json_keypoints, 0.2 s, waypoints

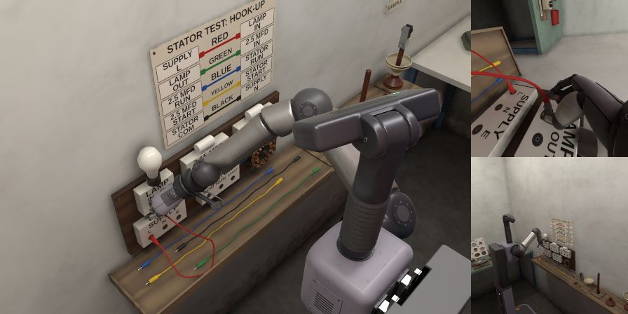R 548 109 217, 58 -3 -82, 5 100 0, 2, tips 11 29 90, 16 48 92, 6 38 53, -9 37 47. Base. Camera -167 515 1181, 52 -50 -70, -70 -71 -1
{"arm": {"points": [478.4, 112.4, 315.1, 547.0, 98.4, 217.0, 548.1, 119.9, 217.1], "thumb": [10.7, 28.8, 90.2], "index": [15.7, 48.3, 91.8], "middle": [5.6, 37.6, 52.6], "ring": [-9.1, 36.6, 46.9]}, "base": [0.0, 0.0, 0.000]}

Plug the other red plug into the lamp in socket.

{"arm": {"points": [475.4, 112.6, 315.0, 544.0, 99.4, 216.9, 545.0, 119.4, 216.9], "thumb": [12.7, 35.8, 87.2], "index": [16.7, 41.3, 87.8], "middle": [5.6, 36.8, 53.2], "ring": [-8.7, 36.1, 46.9]}}
